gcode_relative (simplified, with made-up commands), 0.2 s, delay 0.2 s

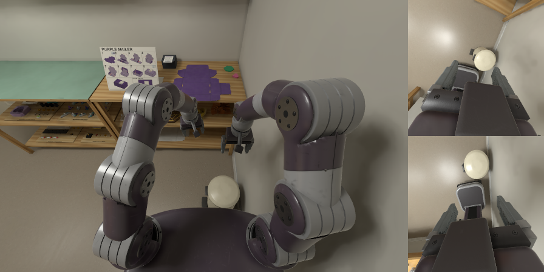R 390 -137 182, 0 0 -100, 0 -100 0, 94. L 533 50 129, 19 -4 -98, 14 -99 7, 80. Base. Head 0 52. Camera 15 -6 757, 62 0 -79, 0 -100 0

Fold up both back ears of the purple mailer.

T1 G91 G1 X1.0 Y1.1 Z-0.2 A-0.1 B0.0 C0.0 S94.0
T2 G91 G1 X0.9 Y0.6 Z-0.7
M100 (base) 18.9 40.9 0.0
